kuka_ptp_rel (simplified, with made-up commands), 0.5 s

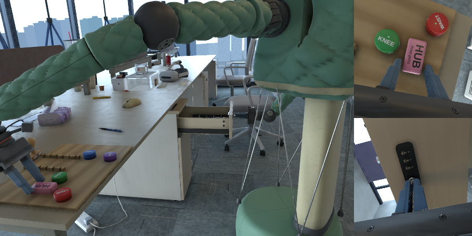R joints 3 63 -71 115 -102 -49 48, 450 -251 605, 87 49 0, 0 0 -100, 4. L joints 65 90 -99 50 109 -93 -10, 311 1080 781, -40 -29 -87, -58 81 0, 43. Torso joints 637. Base. Camera -412 1295 1140, 64 -71 -29, -75 -66 -5

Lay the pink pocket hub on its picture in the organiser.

R: GRIP(0.1)
L: PTP_REL {A1 1.00, A2 1.37, A3 1.56, A4 1.96, A5 -1.87, A6 -1.42, A7 0.98}
L: GRIP(0.0)
